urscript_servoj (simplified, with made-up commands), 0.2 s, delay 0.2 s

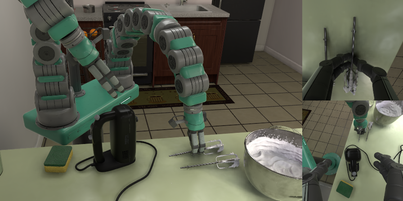R joints 45 1 0 21 33 33 -10, 460 -356 285, 29 46 -84, 85 -53 0, 104, tips 0 -61 146, 12 60 147, -12 60 147. L joints -42 17 6 12 -13 24 -12, 667 -166 18, 16 1 -99, -67 74 -10, 2, tips 0 9 145, 12 -10 147, -12 -10 147. Camera 925 -913 612, -45 76 -47, 85 52 3
right: servoj([0.7886, 0.0247, -0.0080, 0.3677, 0.5830, 0.5706, -0.1750])
right: rq_move(45)
right: set_thumb([0.000, -0.061, 0.146])
right: set_index([0.012, 0.060, 0.147])
right: set_middle([-0.012, 0.060, 0.147])
left: servoj([-0.7318, 0.2885, 0.1002, 0.2157, -0.2297, 0.4265, -0.2051])
left: rq_move(252)
left: set_thumb([0.000, 0.009, 0.145])
left: set_index([0.012, -0.010, 0.147])
left: set_middle([-0.012, -0.010, 0.147])

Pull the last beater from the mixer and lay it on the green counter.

right: rq_move(43)
right: set_thumb([0.000, -0.062, 0.145])
right: set_index([0.012, 0.059, 0.147])
right: set_middle([-0.012, 0.060, 0.146])
left: servoj([-0.7312, 0.2885, 0.1002, 0.2172, -0.2304, 0.4238, -0.2038])
left: rq_move(236)
left: set_thumb([0.000, 0.014, 0.146])
left: set_index([0.012, -0.015, 0.147])
left: set_middle([-0.012, -0.015, 0.147])
